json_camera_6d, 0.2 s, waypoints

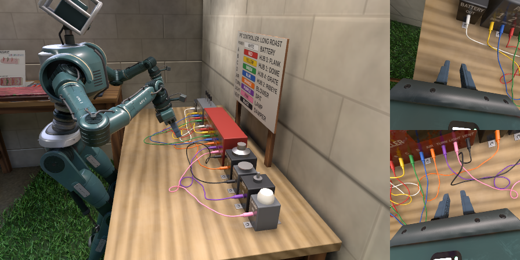R -71 11 1096, 39 81 44, 18 40 -90, 26. L -177 -214 1611, 40 81 42, 17 39 -91, 26. Base. Camera 579, 1 -92 -40
{"right": {"position": [-0.071, 0.011, 1.096], "rotation": [0.902, -0.432, -0.008, 0.184, 0.399, -0.898], "gripper": 0.026}, "left": {"position": [-0.177, -0.214, 1.611], "rotation": [0.902, -0.431, -0.019, 0.166, 0.389, -0.906], "gripper": 0.026}, "base": [0.000, 0.000, 0.000]}

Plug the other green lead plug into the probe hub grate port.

{"right": {"position": [-0.078, 0.021, 1.061], "rotation": [0.903, -0.429, -0.006, 0.183, 0.397, -0.899], "gripper": 0.026}, "left": {"position": [-0.177, -0.214, 1.612], "rotation": [0.902, -0.430, -0.019, 0.167, 0.389, -0.906], "gripper": 0.026}, "base": [0.000, 0.000, 0.000]}
